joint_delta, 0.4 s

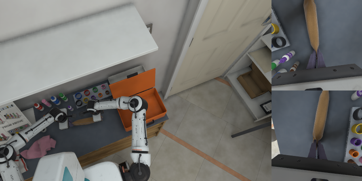R joints 96 24 -119 90 96 -64 -18, 477 -120 27, 0 0 -100, 99 -16 0, 6. L joints 92 18 -114 79 97 -67 -40, 510 87 26, 0 0 -100, -99 16 0, 6. Torso joints 352. Base. Camera 63 -234 1281, 38 -15 -91, -38 -93 -1

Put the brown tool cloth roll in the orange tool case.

R544512498547521487522498 L534526510555509479523499 B500500500
